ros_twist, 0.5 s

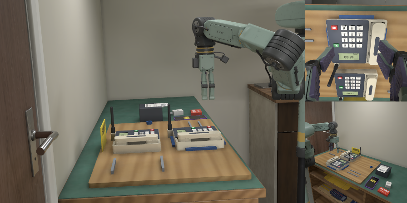R 526 -1 195, 0 -1 -100, -1 100 -1, 80. Base. Camera 745 1412 436, -1 -98 -18, -100 2 -5

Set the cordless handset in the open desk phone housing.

finished: true
